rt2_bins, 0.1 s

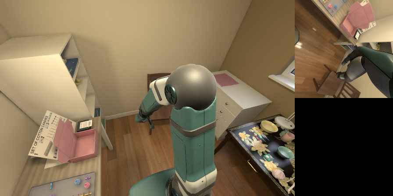R 478 39 449, 24 -53 -81, 38 82 -43, 16, tips 15 25 124, 16 68 125, 6 44 74. Base. Head -14 44. Camera 21 152 1112, 70 -18 -69, -25 -97 0

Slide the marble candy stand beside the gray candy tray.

0 128 128 128 128 128 128 214 128 128 128 128 128 128 128 128 128 150 128 132 128 128
